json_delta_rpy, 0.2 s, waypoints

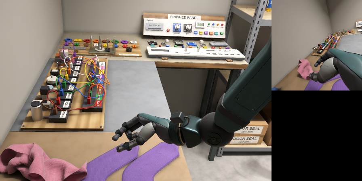R 444 342 167, 17 85 -50, 98 -20 0, 14, tips 15 27 125, 15 67 126, 6 44 74. Base. Camera -10 584 608, 74 -46 -49, -49 -87 6

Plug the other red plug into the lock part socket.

{"arm": {"position": {"x": 0.5, "y": -0.6, "z": -0.1}, "rotation": {"roll": 0.0, "pitch": 0.0, "yaw": -0.1}, "thumb": {"thumb_x": 0.1, "thumb_y": -0.2, "thumb_z": 0.0}, "index": {"index_x": -0.1, "index_y": 0.3, "index_z": 0.0}, "middle": {"middle_x": 0.0, "middle_y": -0.1, "middle_z": 0.0}}, "base": {"forward": 0.0, "left": 0.0, "turn_left": -4.6}}
